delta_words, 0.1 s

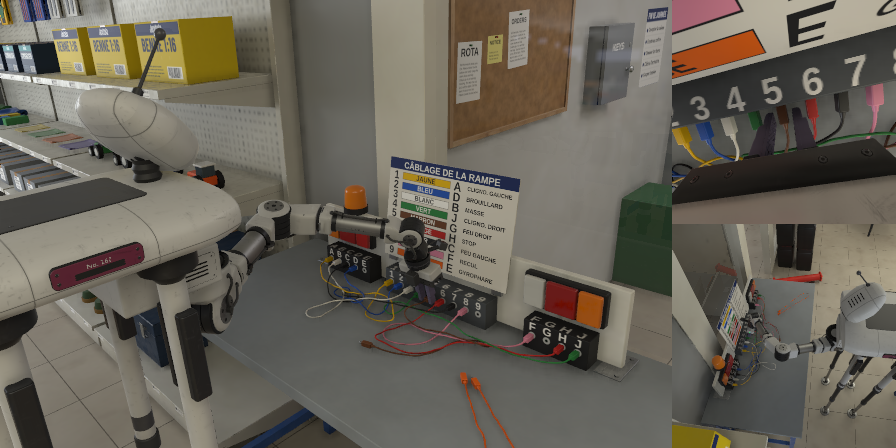R 209 753 1392, 20 96 20, 68 1 -74, 24. Base. Camera 800, -2 35 94, 100 6 0

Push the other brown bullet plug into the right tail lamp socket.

R left 8 up 23 near 8 B500500500
